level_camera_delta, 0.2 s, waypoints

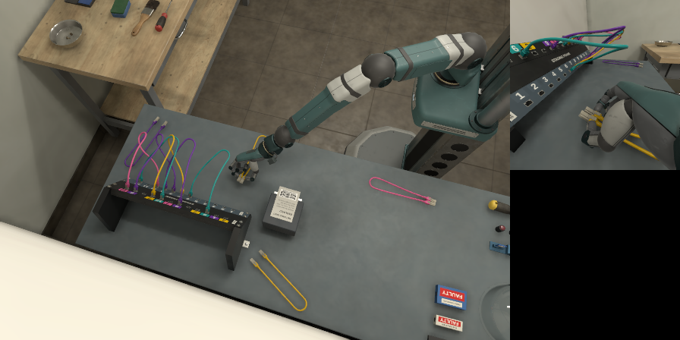R -113 1219 461, -24 74 -63, -93 0 36, 11, tips 17 28 107, 18 64 108, 6 45 63. Base. Camera 2090, -5 93 38, 100 5 0

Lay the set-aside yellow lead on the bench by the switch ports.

R495518489500499500489t500506497i501492496m500500500 B500500500
